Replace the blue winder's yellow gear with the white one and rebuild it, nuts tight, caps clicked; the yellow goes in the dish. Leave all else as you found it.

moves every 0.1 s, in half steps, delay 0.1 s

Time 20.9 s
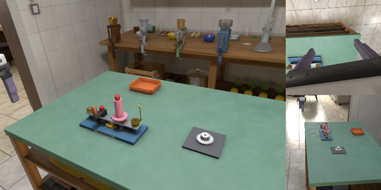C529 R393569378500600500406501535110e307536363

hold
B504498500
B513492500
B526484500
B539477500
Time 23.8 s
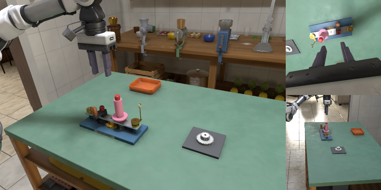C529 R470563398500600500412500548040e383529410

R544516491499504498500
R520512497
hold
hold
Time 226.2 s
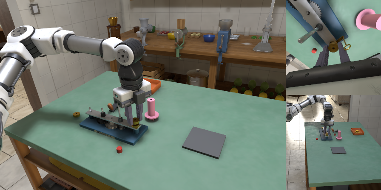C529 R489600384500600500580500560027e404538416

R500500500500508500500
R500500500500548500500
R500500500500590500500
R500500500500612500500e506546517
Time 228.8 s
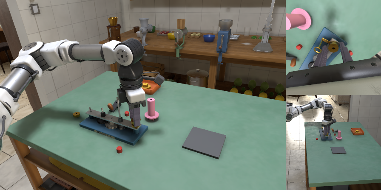C529 R489601384500600500549500413035e405549420

R500500500502384499500
R500500500502384499500e495472491
R500498500501382497500e497496499
R500500500499382498500
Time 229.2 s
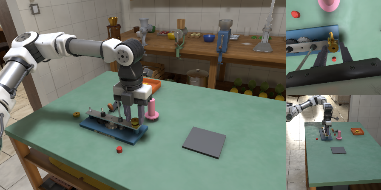C529 R489601384500600500598500479035e404543418

R500500500500384500500e501504502
R500500500500392500500e501504502
R500500500500430500500
hold
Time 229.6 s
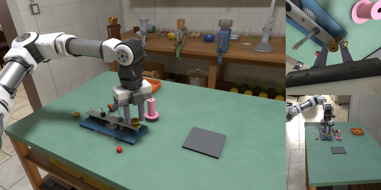C529 R489601384500600500583500556035e404542418

R500500500500496500500
hold
R500500500500500500465
hold
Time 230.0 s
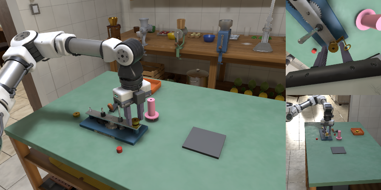C529 R489601384500600500580500560035e404542418

R500500500
hold
hold
hold
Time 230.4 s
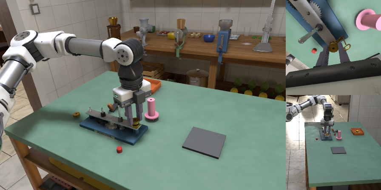C529 R489600384500600500580500560026e404542418

R500500500500508500500
R500502500500548500500
R502502499500590500500
R500502500498612501500e506542513
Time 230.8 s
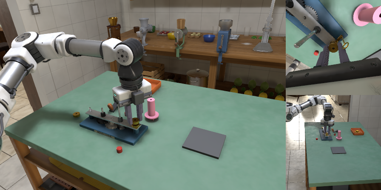C529 R489600384500600500595500531025e404545419

R500502500498618501500
R500502500498618501500
R500502500501618502500e511540509
R500502500501616502500
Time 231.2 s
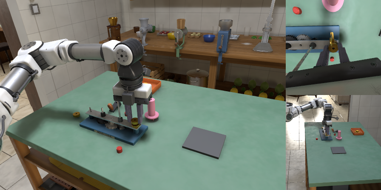C529 R489600384500600500586500448025e406553421

R500502500501616502500e505514502
R500502500499618503500e500498500
R498502501499610503500
R498502501501570502500
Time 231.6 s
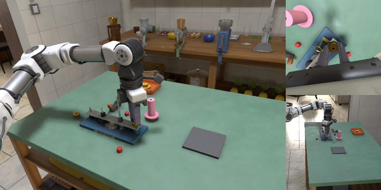C529 R489600384500600500519500402025e407556421

R498502501500526500500
hold
hold
R498502501500500500510
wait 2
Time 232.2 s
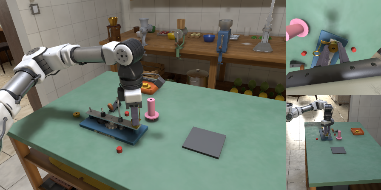C529 R489600384500600500507500400025e407556422

hold
hold
hold
R502498499500490500500
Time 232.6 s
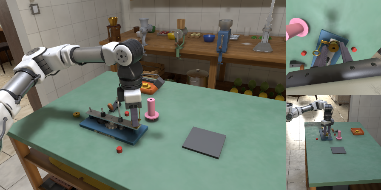C529 R489601384500600500507500400035e407557422

R502498499500452500500
R500500500500410500500
R498500501500388500500
R500500500502384499500e494470494
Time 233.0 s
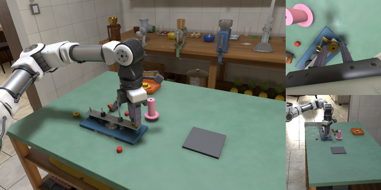C529 R489601384500600500558500419035e406551420

R500500500502384499500
R502500499500384500500
R500498500499384498500
R500500500499382498500e496480493
